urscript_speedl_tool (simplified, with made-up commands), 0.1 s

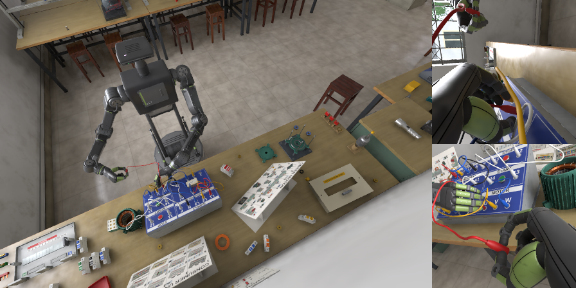R -601 1132 475, 78 50 38, 46 -4 -89, 0, tips 20 35 106, 24 55 107, 6 45 63, -10 43 56, -22 42 51. L -372 1150 399, -14 67 -73, 99 9 -11, 26, tips 15 -27 124, 21 -67 125, 4 -67 125, -12 -67 122, -28 -69 109. Base. Camera 2018, -4 86 51, 100 4 0

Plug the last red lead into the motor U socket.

right: speedl(in_tool([0.000, 0.000, 0.000, 0.00, 0.00, 0.00]), a=5)
right: rq_move(255)
right: set_thumb([0.000, 0.000, 0.000])
right: set_index([0.000, 0.000, 0.000])
right: set_middle([0.000, 0.000, 0.000])
right: set_ring([0.000, 0.000, 0.000])
right: set_little([0.000, 0.000, 0.000])
left: speedl(in_tool([-0.026, -0.025, -0.108, 0.00, 0.00, 0.00]), a=5)
left: rq_move(188)
left: set_thumb([0.000, 0.000, 0.000])
left: set_index([0.000, 0.000, 0.000])
left: set_middle([0.000, 0.000, 0.000])
left: set_ring([0.000, 0.000, 0.000])
left: set_little([0.000, 0.000, 0.000])
set_base([0.000, 0.000, 0.00])
